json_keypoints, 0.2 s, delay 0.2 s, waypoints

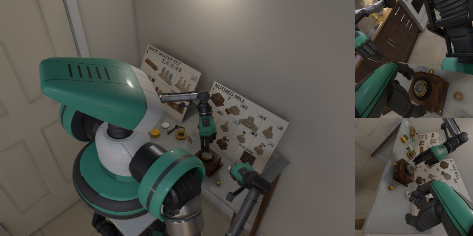R 353 -230 1034, 29 -1 -96, 32 94 9, 27, tips 15 26 124, 24 68 126, 6 68 125, -10 40 66, -21 39 60. L 426 24 1009, 6 -3 -100, 66 75 2, 70, tips 15 -5 124, 23 -89 125, 6 -90 125, -10 -40 65, -22 -40 58. Base. Camera -301 -532 2051, 51 51 -70, 70 -71 -1
{"right": {"points": [317.4, -229.1, 1148.2, 345.3, -252.2, 1031.4, 360.3, -207.9, 1035.7], "thumb": [15.4, 26.0, 124.0], "index": [23.5, 67.9, 125.5], "middle": [6.4, 68.0, 125.5], "ring": [-9.8, 40.2, 66.0], "little": [-21.5, 39.0, 59.9]}, "left": {"points": [418.9, 27.1, 1129.1, 456.1, 57.5, 1010.3, 396.4, -9.9, 1008.5], "thumb": [15.1, -4.6, 124.5], "index": [23.5, -89.3, 125.2], "middle": [6.4, -89.8, 125.4], "ring": [-10.0, -40.4, 64.8], "little": [-22.0, -40.0, 57.8]}, "base": [0.0, 0.0, 0.000]}

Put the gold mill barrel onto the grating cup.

{"right": {"points": [318.0, -227.8, 1148.4, 345.7, -251.9, 1031.7, 360.6, -206.6, 1035.7], "index": [23.5, 68.0, 125.5], "middle": [6.3, 68.2, 125.5], "ring": [-9.6, 40.3, 65.1], "little": [-20.6, 38.9, 58.9]}, "left": {"points": [408.8, 91.3, 1141.6, 450.8, 128.4, 1025.7, 426.9, 38.0, 1025.8], "thumb": [15.5, -2.4, 124.4], "index": [23.5, -90.8, 125.1], "middle": [6.4, -91.9, 125.4], "ring": [-10.1, -40.1, 65.6], "little": [-21.0, -40.0, 58.8]}, "base": [-0.1, -0.6, -0.001]}
